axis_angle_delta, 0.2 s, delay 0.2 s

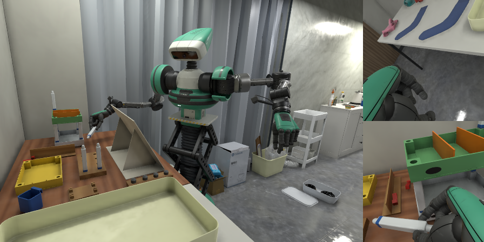R 375 -478 111, 58 35 -74, 53 -85 1, 6, tips 15 32 124, 16 60 126, 7 45 63, -10 43 56, -22 42 51. L 341 534 206, 0 -1 -100, -91 -40 0, 11, tips 15 -28 124, 16 -65 125, 6 -43 74, -10 -41 66, -21 -39 60. Base. Camera 1141 546 479, -85 -46 -25, -49 87 4

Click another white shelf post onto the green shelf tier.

right position: 0.0 -0.8 8.4; rotation: -0.57 0.76 0.32 17.6; gripper: 0.0; thumb: 0.2 1.9 -0.7; index: 0.3 -1.9 -0.8; middle: 0.0 0.0 0.0; ring: 0.0 0.0 0.0; little: 0.0 0.0 0.0
left position: 0.0 0.0 0.0; gripper: 1.2; index: 0.0 0.0 0.0; middle: 0.0 0.0 0.0; ring: 0.0 0.0 0.0; little: 0.0 0.0 0.0
